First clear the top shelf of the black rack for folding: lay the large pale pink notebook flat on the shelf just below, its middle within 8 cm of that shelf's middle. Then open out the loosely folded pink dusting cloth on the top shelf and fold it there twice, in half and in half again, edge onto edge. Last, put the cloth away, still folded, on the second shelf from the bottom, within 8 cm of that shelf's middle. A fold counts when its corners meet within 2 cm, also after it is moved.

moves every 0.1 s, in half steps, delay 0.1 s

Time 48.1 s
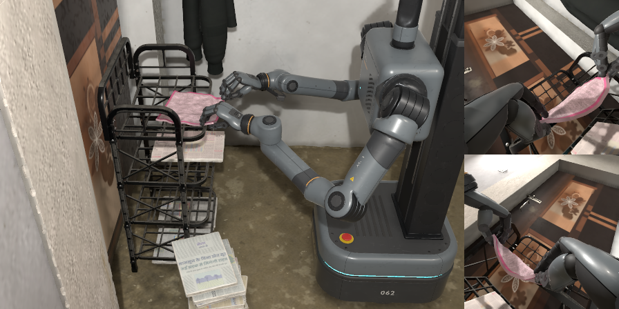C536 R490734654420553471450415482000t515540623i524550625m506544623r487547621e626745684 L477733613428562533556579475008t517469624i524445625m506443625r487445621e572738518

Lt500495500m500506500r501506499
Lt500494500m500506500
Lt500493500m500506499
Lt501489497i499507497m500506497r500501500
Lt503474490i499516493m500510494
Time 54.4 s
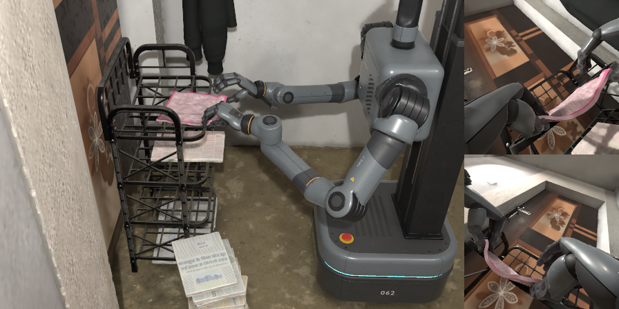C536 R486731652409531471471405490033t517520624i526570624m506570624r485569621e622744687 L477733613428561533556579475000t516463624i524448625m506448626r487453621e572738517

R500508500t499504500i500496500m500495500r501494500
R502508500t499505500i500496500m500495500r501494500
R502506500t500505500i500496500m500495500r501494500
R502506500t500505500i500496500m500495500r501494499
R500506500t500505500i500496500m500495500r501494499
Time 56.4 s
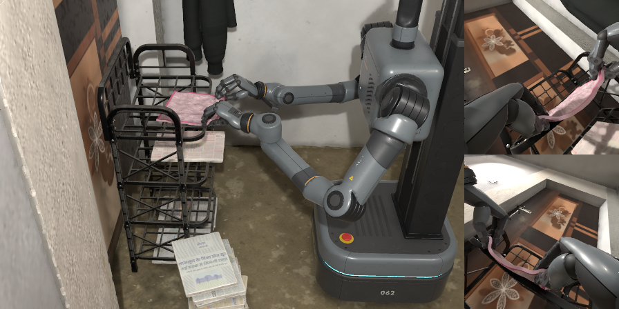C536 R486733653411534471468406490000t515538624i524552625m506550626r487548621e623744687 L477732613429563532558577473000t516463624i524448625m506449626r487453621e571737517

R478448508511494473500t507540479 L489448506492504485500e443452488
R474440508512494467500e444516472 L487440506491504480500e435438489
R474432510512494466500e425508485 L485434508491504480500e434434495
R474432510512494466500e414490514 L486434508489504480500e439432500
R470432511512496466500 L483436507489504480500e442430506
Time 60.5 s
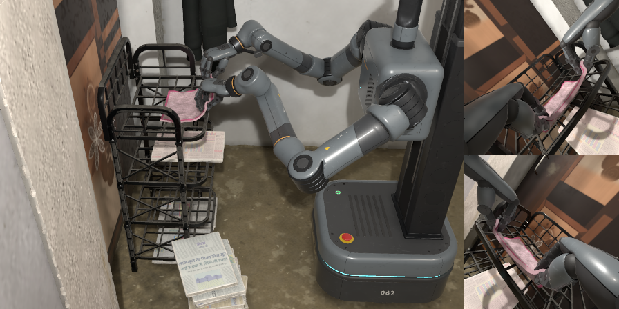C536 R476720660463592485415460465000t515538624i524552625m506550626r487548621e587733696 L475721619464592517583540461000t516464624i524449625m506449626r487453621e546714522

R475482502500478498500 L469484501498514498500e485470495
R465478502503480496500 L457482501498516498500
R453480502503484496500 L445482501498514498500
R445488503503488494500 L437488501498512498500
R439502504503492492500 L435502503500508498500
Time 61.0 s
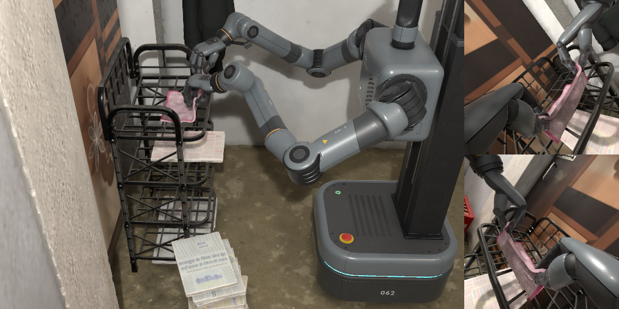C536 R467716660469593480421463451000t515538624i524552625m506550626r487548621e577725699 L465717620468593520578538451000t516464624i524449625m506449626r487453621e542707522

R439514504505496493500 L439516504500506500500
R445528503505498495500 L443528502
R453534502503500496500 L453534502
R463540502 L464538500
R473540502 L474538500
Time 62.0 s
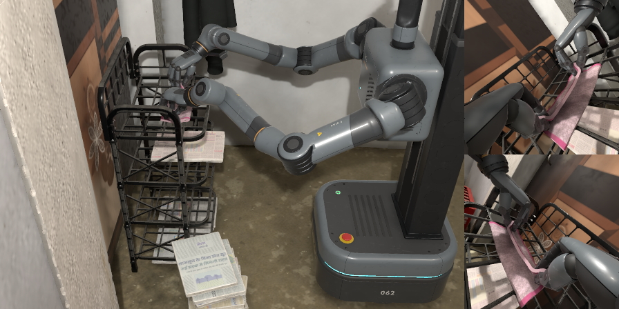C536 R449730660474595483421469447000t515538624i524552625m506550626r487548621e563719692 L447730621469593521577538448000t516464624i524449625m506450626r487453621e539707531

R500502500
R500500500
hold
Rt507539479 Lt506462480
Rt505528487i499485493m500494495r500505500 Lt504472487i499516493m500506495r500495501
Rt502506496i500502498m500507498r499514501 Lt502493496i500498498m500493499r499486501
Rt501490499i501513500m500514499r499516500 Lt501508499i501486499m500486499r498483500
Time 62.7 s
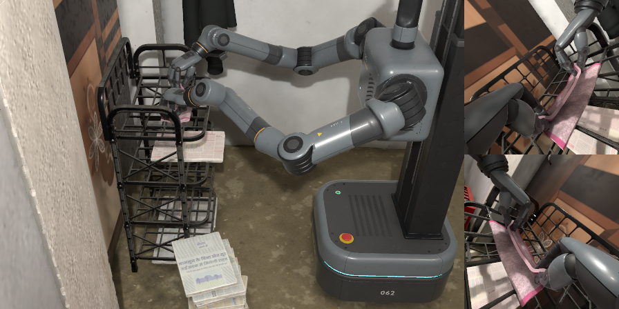C536 R449730661474595483421469447000t516539624i524553625m506551625r487550621e563719692 L447730621469593521577538448000t516463624i524448625m506448625r487450621e539707532

Rt501486500i502517500m500513499r499511499 Lt501511500i501488499m500485500r499489500
Rt501485501i501513499m500512500r499508499 Lt500514501i501485499m500488500r499492500
Rt500493500i500504499m500505500 Lt500506500i501494500m500495500
Rt500499500i500499500 Lt500501500m500499500
Lt500499500i500501501m500501500
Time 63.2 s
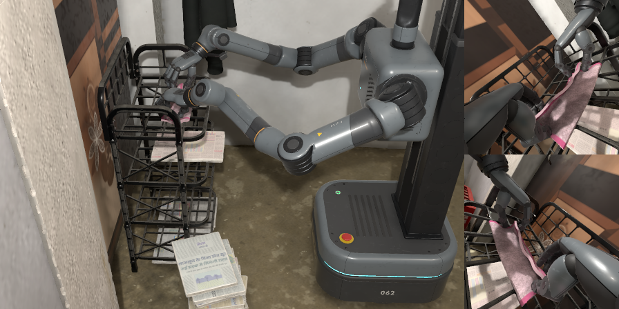C536 R449730661474595483421469447026t517526623i526569624m506567624r486567621e563719692 L447730621469593521577537448026t517474623i525431624m506432624r486433621e539707531

Rt500502500i500501500r500499500 Lt500496500i500499500r500503500
Rt500506499i500499499m500499500r500496500 Lt500492499i500501500m500501500
Rt501507499i500498499 Lt500491498i500502499m500502499
Rm500499500r500497500 Lt500494499
Lt500506501i500500501m500499500r500497500
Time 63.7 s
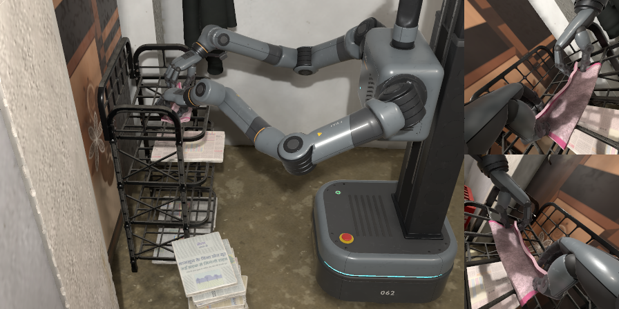C536 R449730661474595483421469447018t517532623i525567624m506566624r486564621e563719692 L447730621469593521577538448016t517466622i525433624m506434624r486436621e539707532

Rt499494501i500501501m500501500r500504500
R500496500t499489501i500505501m500505500r499508500 L500496500m500499501
R500490500 L500492500
R500482500 L500480498
R500472500502496502500t500498500 L505468497
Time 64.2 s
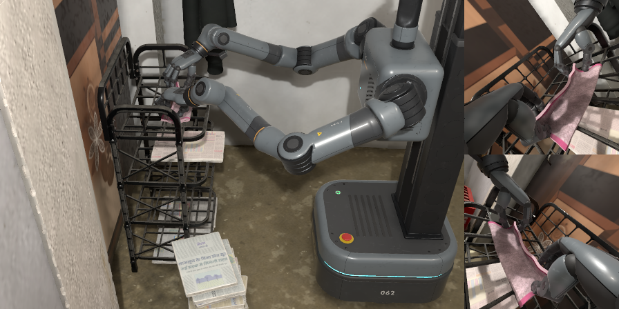C536 R449729661474595483421469447031t517523623i526571625m506571624r485570621e563719692 L447729621469593521577537448023t517473623i525433625m506433625r486433621e539706532

R500464502504490503500 L513456494502502502500e497482479
R499460504505486505500 L522448492503504505500
R499464506507480507500 L531448485503504505500
R501472506509474508500 L538452478504504503500
R501482506509470508500 L542460469504504503500
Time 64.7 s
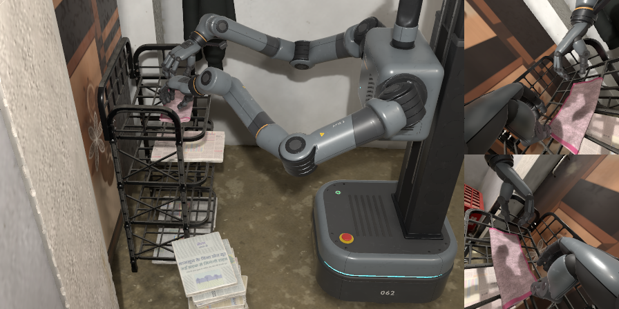C536 R449720662472595484430469436032t516522623i526571625m506571624r485571621e561714693 L452717618466591524574541447023t517473623i525433625m506433625r486433621e539703526

R501492504511468508500 L543470465502504502500
R501498504511466508500 L541480460500504500500
R501502504511466508500 L541484460
R502502502511468508500 L542486458500502498500
R502502502511468508500 L544486459
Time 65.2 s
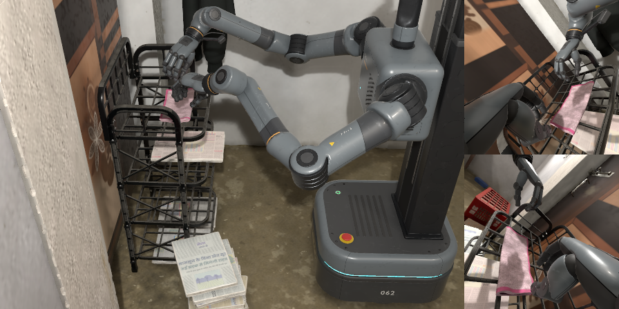C536 R449718663470594484455471415032t516522623i526571625m506571624r485571621e556708692 L464710609466591525572543445023t517473623i525433625m506433625r486433621e544703512

R504504503511466506500 L542484456500504500500
R504504503511466506500 L542486456e529486448
R502502502509470508500 L539486460e528484452
R502502502509474506500 L534488467500502498500
R502502502507480505500 L527490474
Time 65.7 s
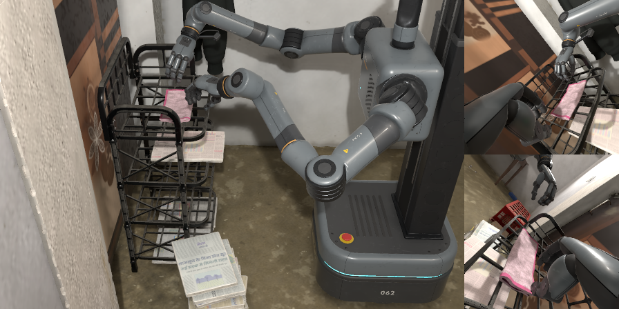C536 R450719664468593484484478404032t516522623i526571625m506571624r485571621e551701690 L475706598466590526571543443023t517473623i525433625m506433625r486433621e552701499

R500502502506486503500 L517494483
R500500502502492500500 L510496490
hold
R500500500
hold
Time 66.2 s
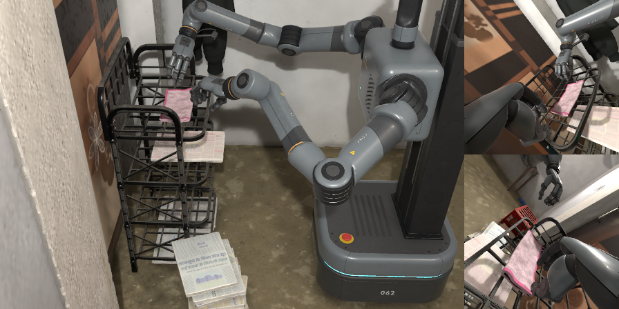C536 R450720664468593484494481402032t516522623i526571625m506571624r485571621e548697688 L478705594467591526570542443023t517473623i525433625m506433625r486433621e555700494

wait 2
R500506500t500498500i500502500m500502500r500502500
R498516502
R494530501498500502500
R492540501496498501500
R494546501
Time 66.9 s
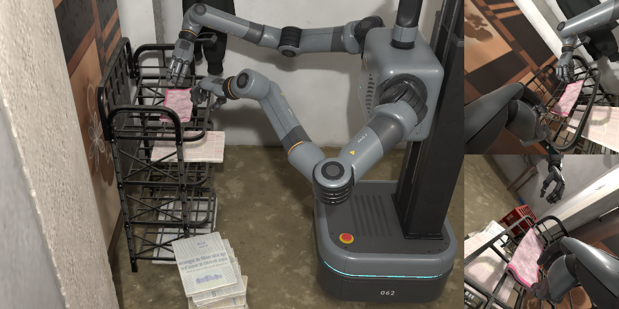C536 R449724664467593483494480402036t516521623i526573625m506573624r485573621e548698687 L478705594467591526570542443023t517473623i525433625m506433625r486433621e555700494

R494544499498500502500
R496538497
R499530496498500500500
R500520498
R500512498
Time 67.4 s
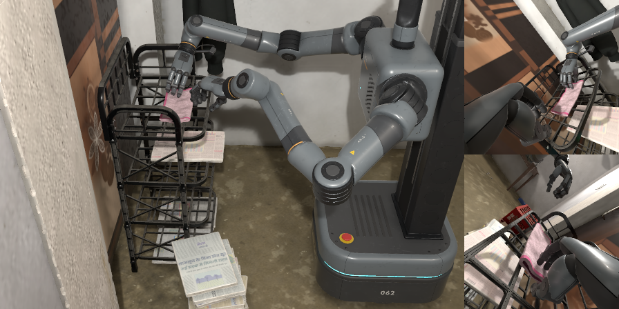C536 R448735664467592480494477403036t516521623i526573625m506573624r485573621e548700684 L478705594467591526570542443023t517473623i525433625m506433625r486433621e555700494

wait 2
Rm500500501
hold
Rt500503500i500496500m500498501r500498500
Rt500505500i499494500m500495500r500495500
Rm500495500
R500502502t500504500i499493499m500494499r500495500
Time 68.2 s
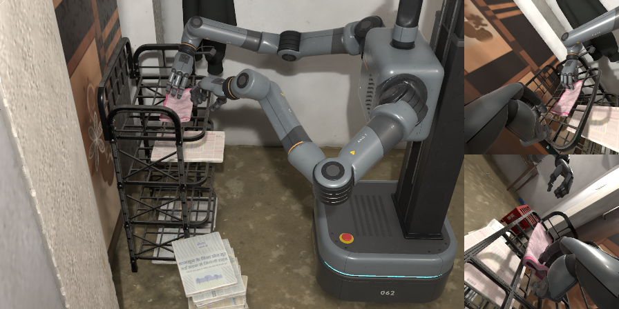C536 R448735663467592480494477403030t516524623i526571625m506571625r485570621e548701684 L478705594467591526570542443023t517473623i525433625m506433625r486433621e555700494

Rt500504500i499493499m500494499r500495500
Ri499493499r500495500
Rt500503500i500498499m500495500r500495500
Rt500503500m500495500r500495500
R499504504t500504500m500495500r500495500
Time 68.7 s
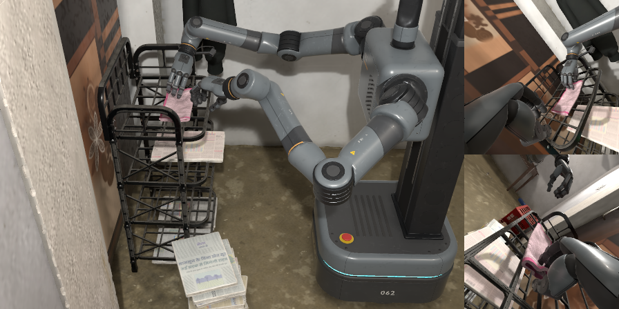C536 R448735663467592480495477403022t517529623i525569625m506566625r486562621e548701684 L478705594467591526571542443023t517473623i525433625m506433625r486433621e555700494

Rt500504500i500499500m500499500r500495500
Rt500504500i500500501r500495500
Rt500504500r500495500
R499504504t500504500i500499499r500495500
Rt500504500i500499499r500495500
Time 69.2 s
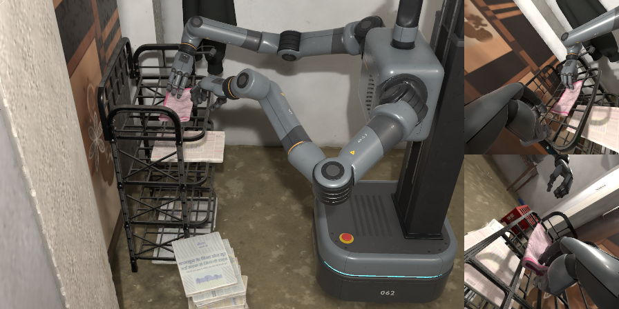C536 R448735663467592480494477403017t517534624i526570626m506566625r487555621e548701684 L478705595467591527570542443023t517473623i525433625m506433625r486433621e555700494

Rt500504500r500495500
Rt500504500i500499500r500495500
Rt500504500
Rt500504500
Rt500505500
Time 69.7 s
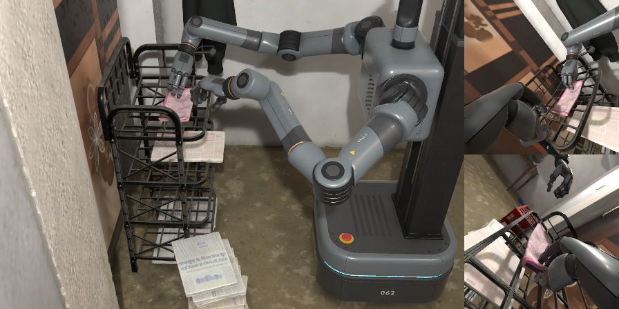C536 R448735663467592480495477403012t517540624i526571625m506566625r487548621e548701684 L478705594467591527570542443023t517473623i525433625m506433625r486433621e555700494

Rt500505500
Rt500505500m500498499r500502500
Rt501514495i499491498m500493498r499512500
Rt503526486i499482495m500489496
Rt506534479i498477492m500485494
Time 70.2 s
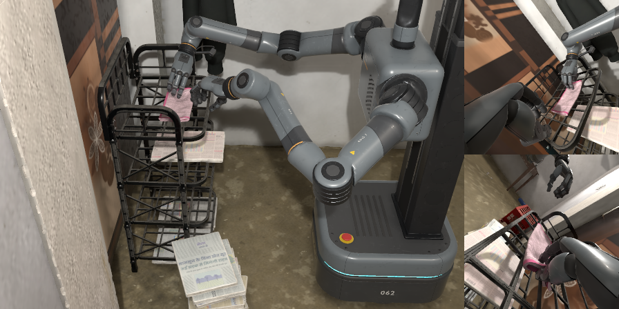C536 R448735663467592480495477403004t517547623i526569625m506566625r487555621e548701684 L478705594467591526570542443023t517473623i525433625m506433625r486433621e555700494

Rt506531481i498478493m500486495
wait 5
R501502508
hold
hold
hold
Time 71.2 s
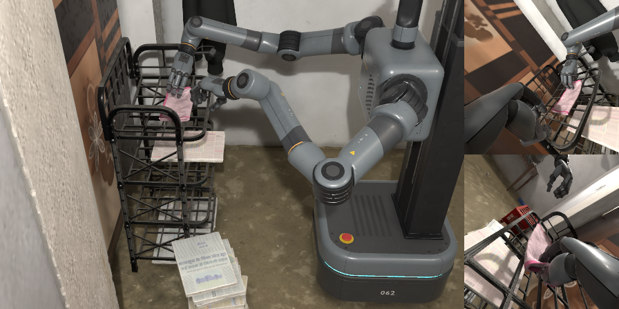C536 R448735663467592480495477403001t516549622i525568624m506566625r486560621e548701684 L478705594467591527570542443023t517473623i525433625m506433625r486433621e555700494

hold
R499502506
hold
hold
R501496504504500499500
R500490502506502499500
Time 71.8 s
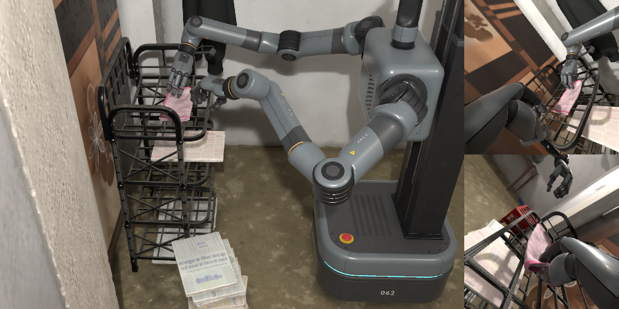C536 R448735663467592480495477403001t516549622i525567624m506566625r486560621e548700684 L478705594467591527570542443023t517473623i525433625m506433625r486433621e555700494

R498480498510504500500
R499472492514504498500t506530482
R499462482519506497500 L500500500
R499458471523506498500
R497458461527508496500
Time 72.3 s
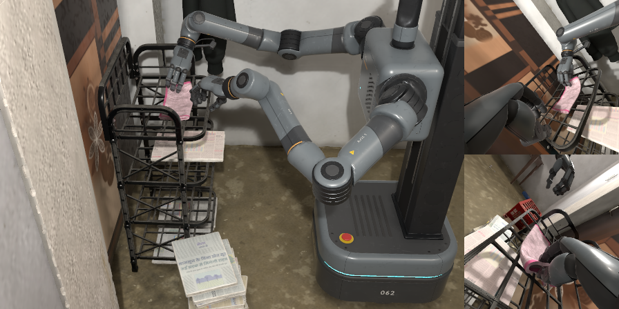C536 R448728661468595493490490401001t516549622i525566624m506566625r486560621e548700685 L478705595467591526570542443023t517473623i525433625m506433625r486433621e555700494

R497458457529508495500
R497464459527506496500
R498470463525506498500
R498480473519506497500 L500500502500502500500
R501486484513504498500
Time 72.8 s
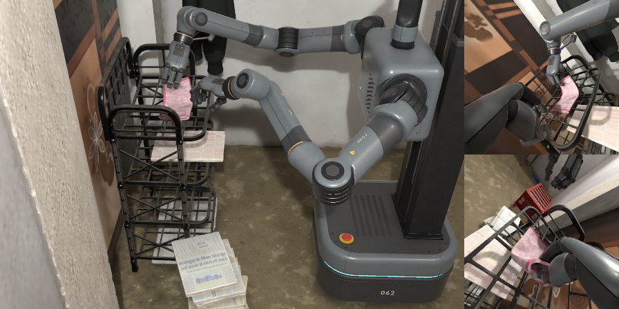C536 R447718652471594518484514402001t516548622i525566624m506565625r486560621e545696681 L478705595467591526570542443023t517473623i525433625m506433625r486433621e555700494

L500500500
R500498498
hold
hold
R501500494504500499500
R502500486509502497500
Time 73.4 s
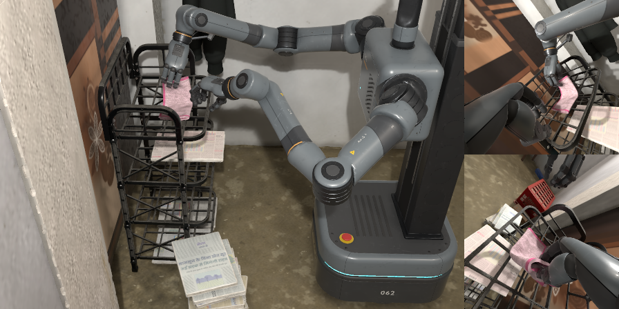C536 R447717650472593522483518403001t516548622i525566624m506565625r486560621e544694680 L478705595467591527570542442023t517473623i525433625m506433625r486433621e555700494

R502502474516504499500
R502504464523506498500
R502508454525506498500
R501514447525504498500
R500522443523504498500
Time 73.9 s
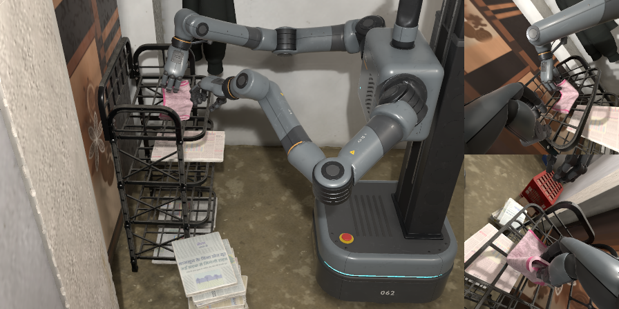C536 R448718643474589537480532408000t516548622i525565624m506565625r486560621e541693674 L478705595467591527570542442023t517473623i525433625m506433625r486433621e555700494

R499528445519504497500
R498530453513502498500
R498532463506500499500
R500528474504500501500
R501524484
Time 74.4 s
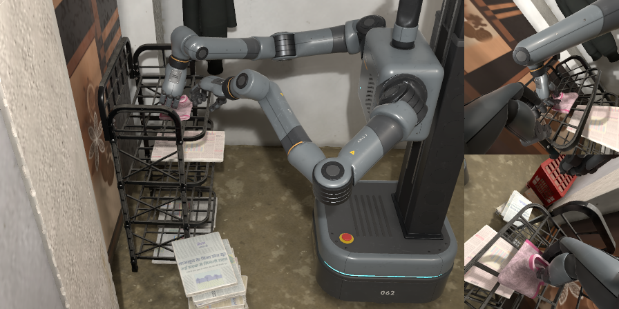C536 R448725631477583550479546414000t516548622i525565624m506565625r486560621e539693664 L478705594467591527570542442023t517473623i525433625m506433625r486433621e555700494

R500518490
R499512496
hold
hold
hold
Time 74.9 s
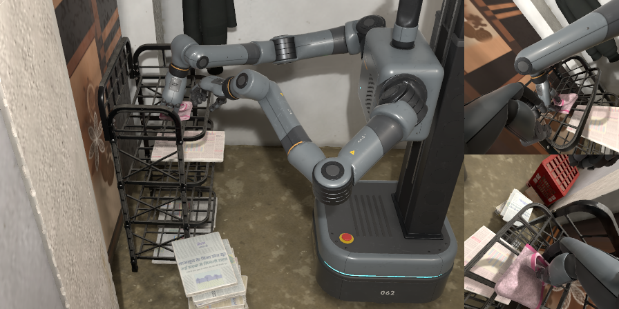C536 R448729628477583551478546414000t516548622i525565624m506565625r486560621e539694662 L478705595467591527570542442023t517473623i525433625m506433625r486433621e555700494

hold
Rt506529483i499482494
Rt504517490i499487496m500491497r500502500
Rt501494499i500496499m500497499r500505500
Rt501480501i500502500m500502500r499507500
Rt501479501i500503501m500503500
Rt501481501i500504501m500504500
R500500498t500493500m500501500
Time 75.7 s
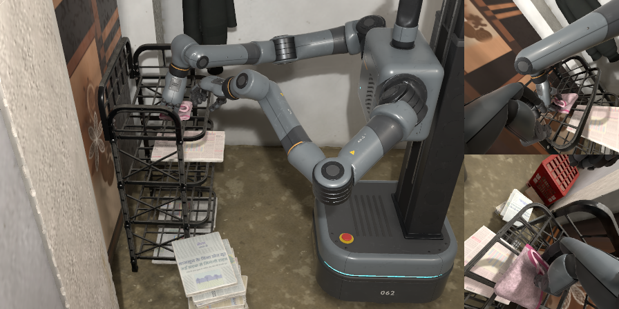C536 R448729628477583551478546414017t517532623i525566624m506566624r486567621e539694662 L478705595467591527570542442023t517473623i525433625m506433625r486433621e555700494

Rt500500501i500501500
hold
Rt500502500
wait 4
R500498500t500499500i500501500m500501500r500501500
R500494500t500493500i501507500m500507500r499507500 L500500498
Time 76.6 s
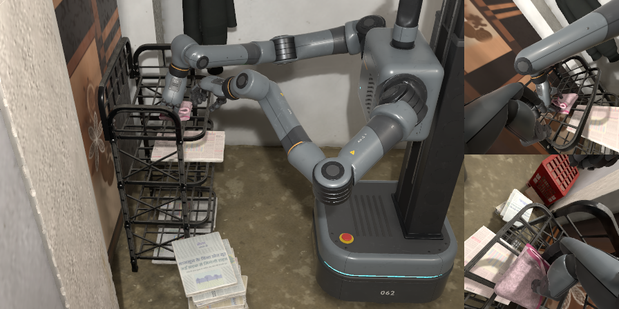C536 R448729628477583551478547414024t517527623i525567625m506567624r486567621e539694662 L478705595467591527570542442023t517473623i525433625m506433625r486433621e555700494

R500488498t500492500i501508500m500508500r499508500 L501500496500504500500
R500480498498500500500 L501498492500506500500
R500474498492502499500 L502498488500508500500
R502472500486504498500 L506498487500510500500
R501474504480506497500 L511498486500508500500
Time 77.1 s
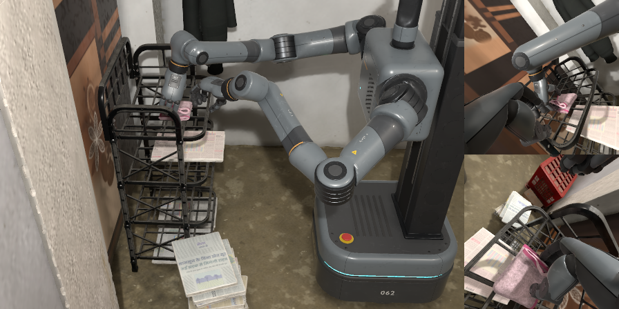C536 R448726627477584549478545413039t517519623i526575625m506575624r485575621e538693662 L479705593469591528568542440023t517473623i525433625m506433625r486433621e556698493

R501478506472506495500 L515498484500506500500
R501484508468508497500 L517498485500506500500
R502488511466510496500 L517498485500506500500
R502488511466512496500 L517496485
R502490511466514498500e511516532 L517496483500504500500
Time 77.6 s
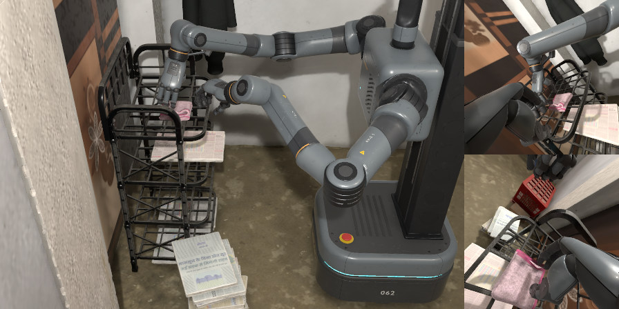C536 R448721628483595528473523406040t517519623i526575625m506575624r485576621e539693667 L482705589470591530564542435023t517473623i525433625m506433625r486433621e561696488

R503494509470516499500 L519498481500506500500
R502496511474518500500 L517498481
R503500507480516501500 L515498482500504500500
R503500507486512502500 L510498488
R501500504491508503500 L506498491500502500500
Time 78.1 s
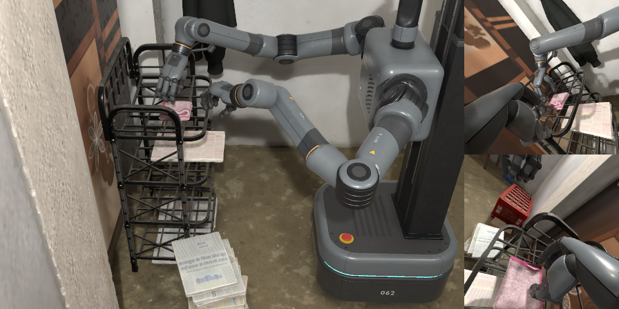C536 R449719630487599504460499408040t517519623i526575625m506575624r485576621e543699674 L487704585471591531561542433023t517473623i525433625m506433625r486433621e567692483

R502500500496504501500
L502500498
R500500500
hold
hold
R498504500500496500500
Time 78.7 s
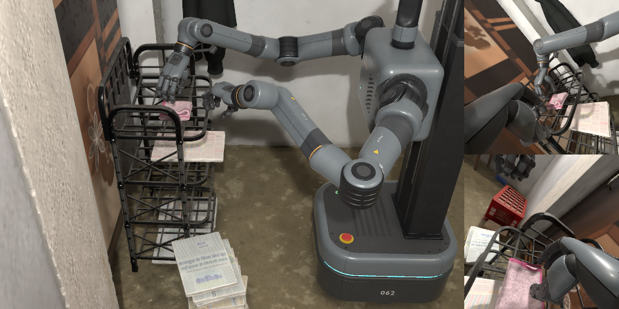C536 R449719630486599500456494410040t517519623i526575625m506575624r485576621e544702675 L488704583472591531560542432023t517473623i525433625m506433625r486433621e568691482

R498512502500492500500
R495520505502488500500
R495526505502486500500
R495530505502486500500
R495532507502488500500
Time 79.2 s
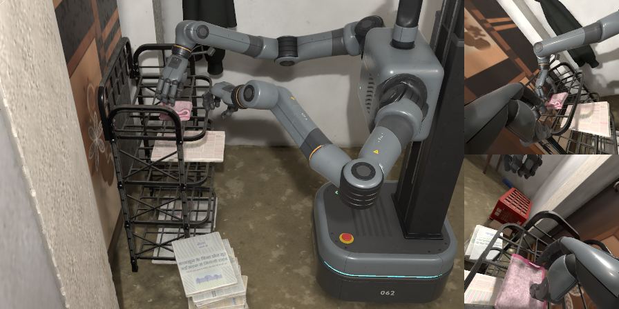C536 R448723631486599500464495407040t517519623i526575625m506575624r485576621e544701674 L488704583472591531560542432023t517473623i525433625m506433625r486433621e568691482

R495528505
R496522501
R498516502
R500510502
hold
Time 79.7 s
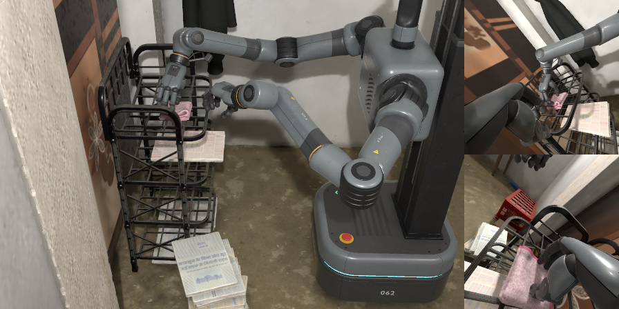C536 R447730632486599500469496405040t517519623i526575625m506575624r485576621e543701672 L488704583472591531560542432023t517473623i525433625m506433625r486433621e568691482

hold
hold
hold
Ri500499500
R500502500
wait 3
R502502500
R504502499
R505500497
R507500495
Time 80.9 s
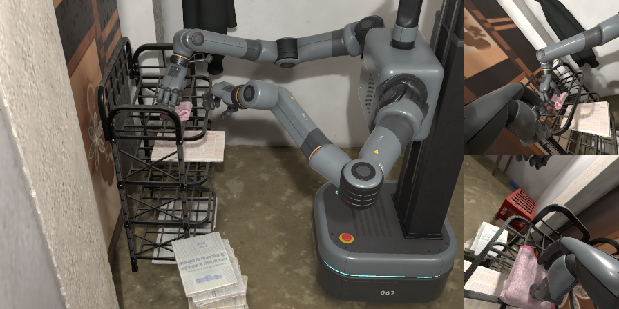C536 R447731632486599500469496405040t517519623i526575625m506575624r485576621e544702673 L488704583472591531560542432023t517473623i525433625m506433625r486433621e568691482

R509500495
R509502495i500500501m500500501
R505500495
R503500496i500501500
R502500498
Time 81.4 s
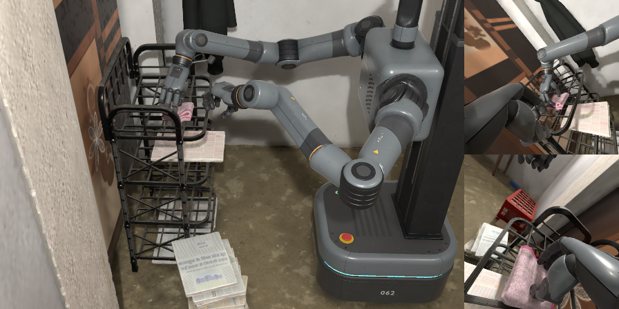C536 R449731631486599500469496405040t517518623i526575625m506575625r485576621e545704674 L488704583472591531560542432023t517473623i525433625m506433625r486433621e568691482

hold
hold
hold
R500494500t500499500i500501500m500502499
R500486500t500496500i500505500m500505499r500504500
R502478500500502500500m500506499
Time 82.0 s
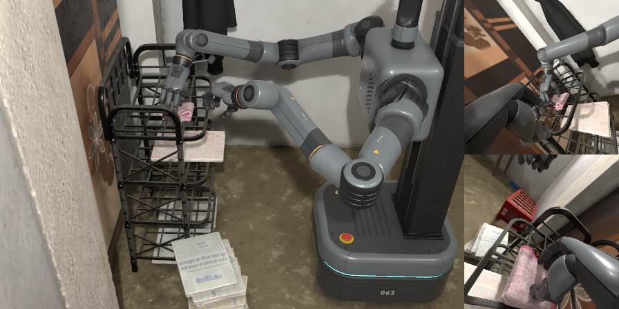C536 R449730631486599500469496405040t517518623i526575625m506575625r485576621e545704674 L488704583472591531560542432023t517473623i525433625m506433625r486433621e568691482

R504472501498506502500i500503500m500503500
R506470501495512507500
R510474502492518511500i500499500
R516482503488524512500m500499500
R518490501485530514500
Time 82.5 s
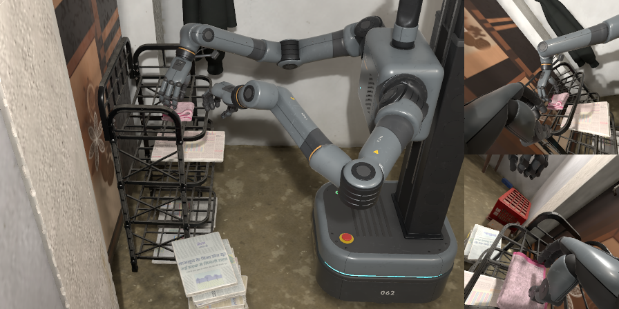C536 R451723631481598498461491408048t517515623i527580625m506580624r485579621e547706677 L488704583472591531560542432023t517473623i525433625m506433625r486433621e568691482

R518492501485532516500
R518492499485532516500
R520492501485532516500
R520494501485530516500
R518494499485530516500
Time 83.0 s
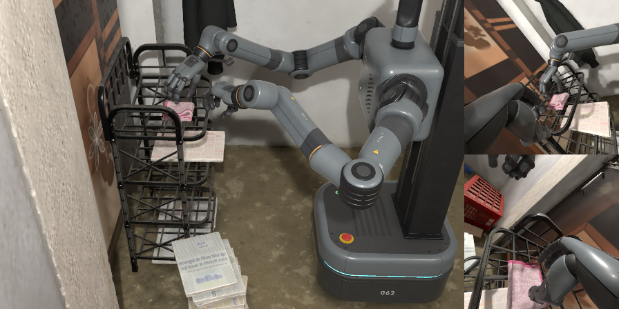C536 R455721631467594492439472426048t517515623i526579625m506579624r485579621e559720684 L488704583472591531560542432023t517473623i525433625m506433625r486433621e568691482

R518494499485532516500
R518496499485532516500
R520498499485532516500
R521504497487532516500
R521508497487532516500
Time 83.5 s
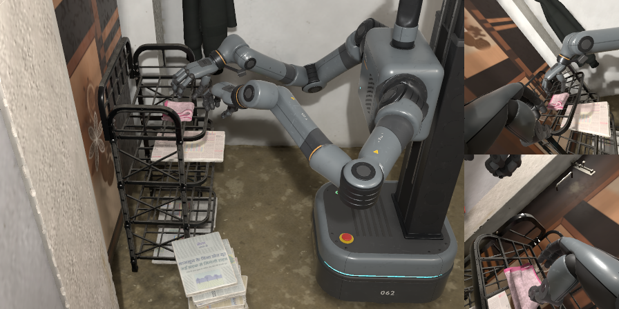C536 R460719631451587491426453451048t517515623i526579625m506579624r485579621e570733681 L488704583472591531560542432023t517473623i525433625m506433625r486433621e568691482

R520510499487530516500
R520514499487530516500
R520516499487532516500
R521516497487532516500e548530455
R519514497487528514500e539520476
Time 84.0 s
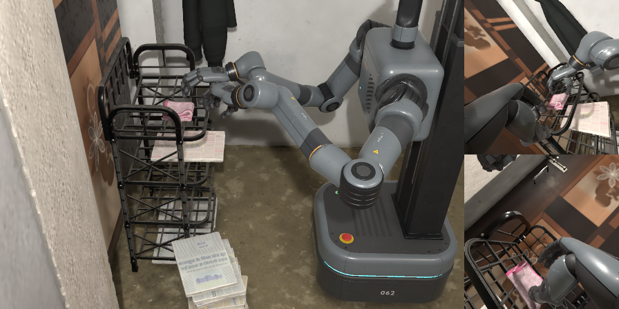C536 R465721631437578496424438481048t517515623i526579625m506579624r485579621e584745667 L488704583472591531560542432023t517473623i525433625m506433625r486433621e568691482

R514512498490524512500e529514485
R510508500492518509500e520508487
R508506499495512505500e513504494
R504504501497506504500e506502499 L500500500
hold
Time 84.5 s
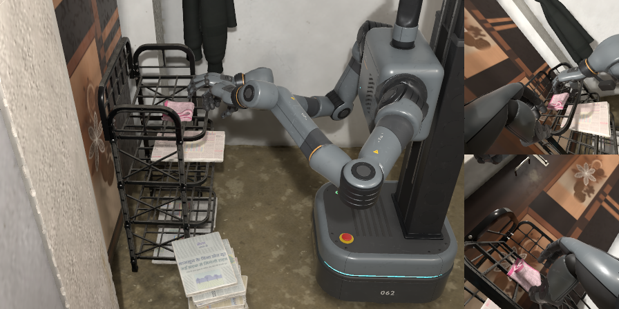C536 R468723631430571502429430502048t517515623i526579625m506579624r485579621e591749662 L488704583472591531560542432023t517473623i525433625m506433625r486433621e568691482

hold
hold
hold
R494502501500500498500e490496509
R487506502499500494500e481490517
R477514502500500488500e468484523
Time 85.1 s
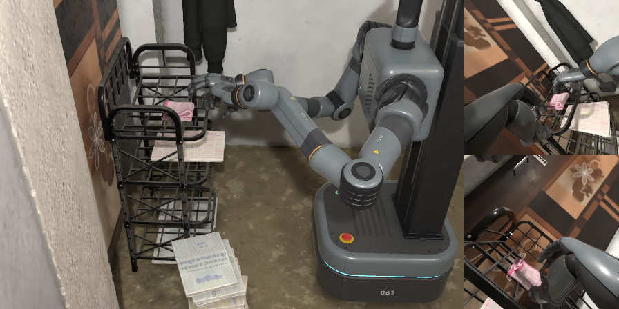C536 R468724631430571503429430503048t517515623i526579625m506579624r485579621e591749663 L488704583472591531560542432023t517473623i525433625m506433625r486433621e568691482

R471520503498500486500e463484516
R469526503498502486500e466486506
R471528503500500488500e474490500
R479524503499500492500e484494497
R488520500499500496500
